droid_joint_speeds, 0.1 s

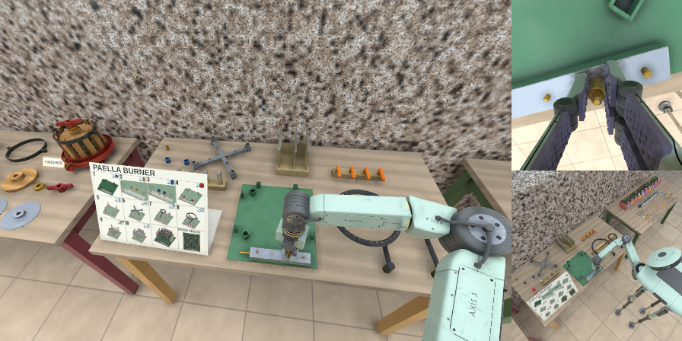R joints 30 108 -90 118 -74 82 103, 591 217 55, -1 0 -100, -27 -96 0, 15. Torso joints 613. Base. Camera 250 256 785, 69 12 -72, 14 -99 -3

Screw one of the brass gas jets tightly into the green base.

[0.03, 0.15, -0.08, 0.03, 0.11, -0.15, 1.68, 1.00, 0.000, 0.000, 0.000, 0.00]
